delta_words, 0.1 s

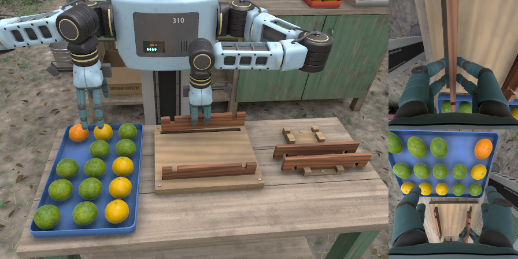R -238 489 653, 0 100 0, -10 0 100, 112, tips 19 -66 131, 19 66 131, -19 66 131, -19 -66 131. L 33 598 754, 2 100 6, 10 6 -99, 5, tips 19 10 130, 19 -11 131, -19 -11 131, -19 11 130. Base. Camera 692, 2 65 76, 100 -3 0

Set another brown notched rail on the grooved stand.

R right 0 L left 2 down 15 away 20 tipaway 1 close 5t500481490i500529482m500529482r500472483 B500500500
